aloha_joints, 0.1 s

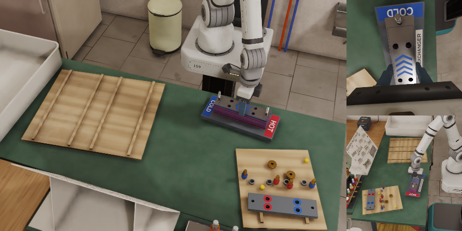R joints -31 18 131 0 30 128, 388 196 73, 1 0 -100, -99 12 -1, 54. Torso joints 536. Base. Camera 1456 284 1156, -64 -22 -74, -32 95 0
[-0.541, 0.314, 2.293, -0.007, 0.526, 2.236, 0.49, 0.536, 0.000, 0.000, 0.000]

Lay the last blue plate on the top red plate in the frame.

[-0.534, 0.319, 2.288, 0.014, 0.532, 2.212, 0.58, 0.536, 0.000, 0.000, 0.000]
